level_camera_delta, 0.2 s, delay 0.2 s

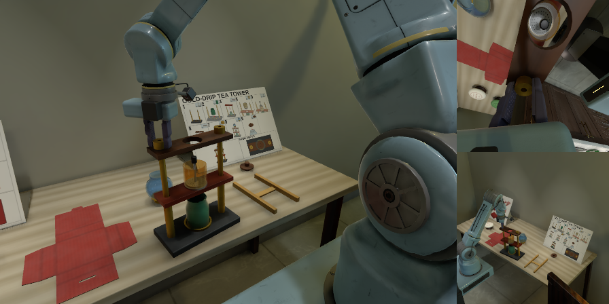R -136 203 518, 0 100 0, 96 0 -29, 26. Camera 477, 0 40 92, 100 1 0

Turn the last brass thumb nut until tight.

R493499491500602500474
